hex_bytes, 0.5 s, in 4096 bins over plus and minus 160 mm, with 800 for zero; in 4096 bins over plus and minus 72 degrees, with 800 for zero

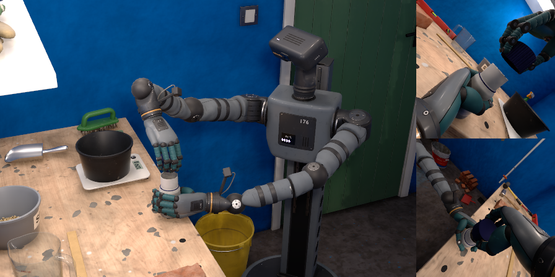R -116 814 1401, 0 100 0, 56 0 -83, 46, tips 16 17 124, 22 79 125, 4 77 125, -12 70 121, -27 72 109. L -142 920 1420, -82 -1 57, 56 13 82, 26, tips 17 -30 121, 21 -73 124, 4 -69 122, -12 -78 122, -26 -91 108. Camera 1868, 0 47 89, 100 0 0

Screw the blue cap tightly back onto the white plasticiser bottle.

8147F887F8007FE7F0ABF800800800800800800800800800800800800800800800800800800800800800E32800800800800800800800800800800800800800800800
